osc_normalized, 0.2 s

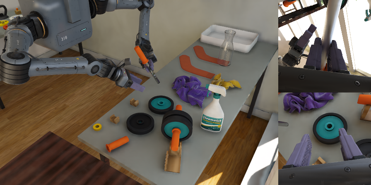R 510 -3 150, 53 61 -58, 75 -66 0, 55. L 445 174 134, 64 -77 0, 68 56 47, 17. Base. Camera 1099 -796 826, -49 64 -59, 81 59 -3

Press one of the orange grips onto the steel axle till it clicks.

[0.167, -0.240, -0.141, -0.038, 0.025, -0.043, -0.17, -0.001, -0.001, 0.032, 0.358, -0.426, -0.001, 1.00, 0.000, 0.000, 0.000]
